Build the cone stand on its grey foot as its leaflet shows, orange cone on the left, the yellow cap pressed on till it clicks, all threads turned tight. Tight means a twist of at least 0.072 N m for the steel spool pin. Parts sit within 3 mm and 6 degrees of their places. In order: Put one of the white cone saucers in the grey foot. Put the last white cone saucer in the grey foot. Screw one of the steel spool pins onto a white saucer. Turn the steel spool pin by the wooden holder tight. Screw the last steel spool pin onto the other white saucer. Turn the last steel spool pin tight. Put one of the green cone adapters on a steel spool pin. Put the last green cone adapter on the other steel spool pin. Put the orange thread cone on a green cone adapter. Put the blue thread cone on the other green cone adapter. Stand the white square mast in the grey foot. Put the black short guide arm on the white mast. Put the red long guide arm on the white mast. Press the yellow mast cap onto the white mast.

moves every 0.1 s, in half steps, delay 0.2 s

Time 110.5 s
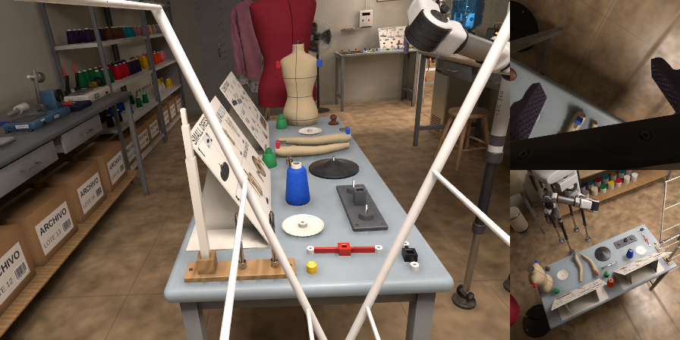C523 R649541596500599515566511425110e616515510

hold
R494504491500496500500
R483508478501490498460
R470514460502482497460
R461518445503476495460
R451524434503470495468e529520400
R447526427503468495500e545512386
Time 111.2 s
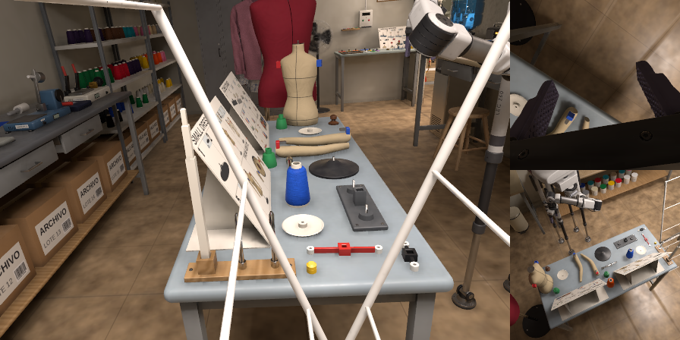C523 R644543589501599517574511434067e617519500

R444526423503466495500
R445526421505466496500
R444528420505466496500
R444528420505466496500
R445528421505466496500
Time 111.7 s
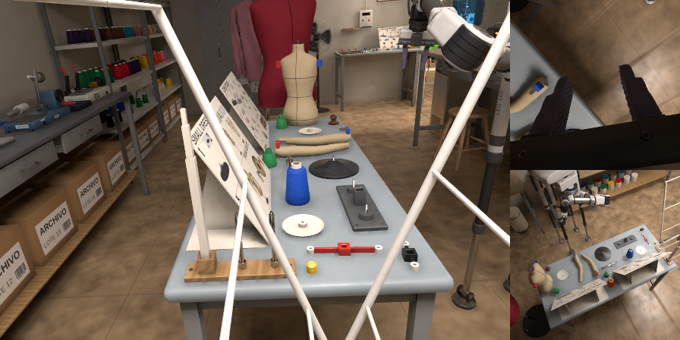C523 R629551567499598521592509461050e629527474

R445528421504466498500
R445528421504466498500
R446528420504466498500
R445526419506466499500
R446526417506466499500
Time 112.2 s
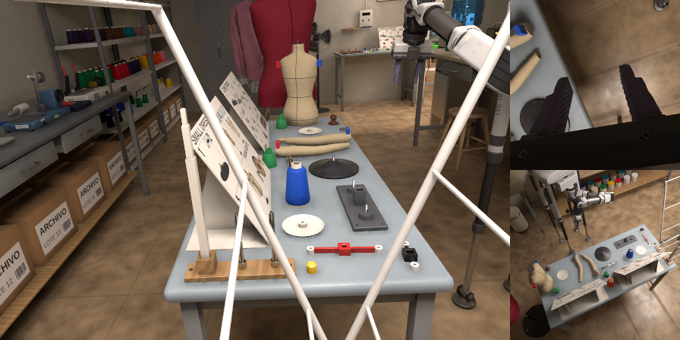C523 R617557548495597525599508488050e644539457

R447528418506466499500
R447528418506466499500
R447526418504464500500
R448526416504464500500
R448528416506466501500
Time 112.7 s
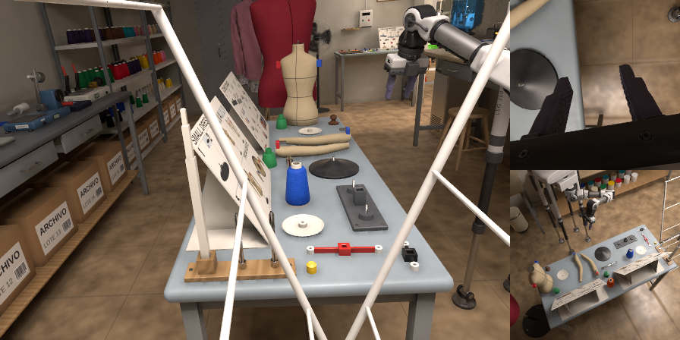C523 R603565525487595528597507522050e659549447

R447528415506466501500
R447526415506466501500
R448526416506466501500
R450528415506466501500e524528496
R450528415503466502500
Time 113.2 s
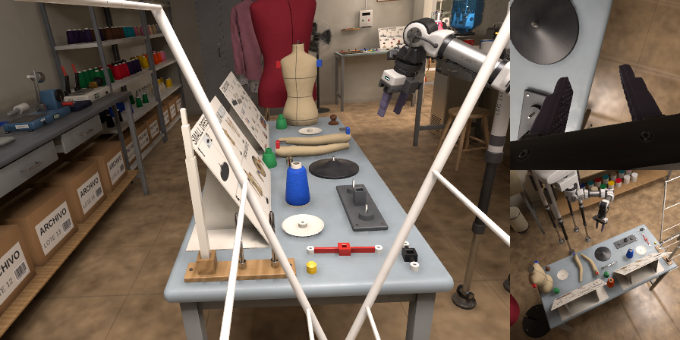C523 R591571505479594529588505548050e670556443

R447526415505466503500
R447526415505466503500
R448528416505466503500
R448526416504466505500
R447526418504466505500
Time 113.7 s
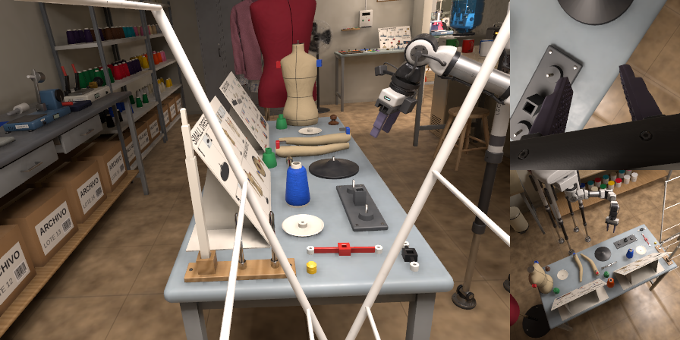C523 R577578480468591525567503574050e674561443

R445526419504466505500
R444526423504466505500
R444526423503466507500
R443526425503466507500
R441524428503466507500
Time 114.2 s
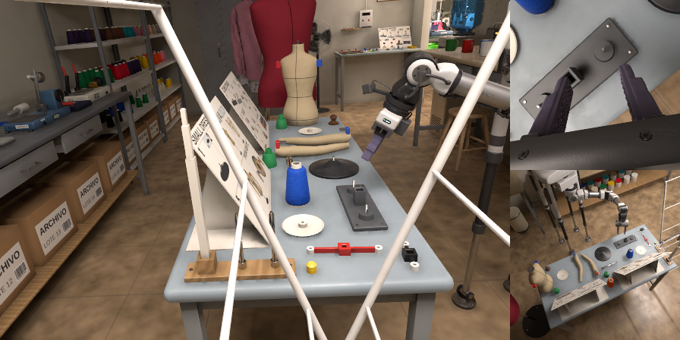C523 R564585459458589517542502591050e673563444

R440524434503466507500
R439524436502464508500
R435524441502466508500
R433522449501466510500
R429522458501466510500
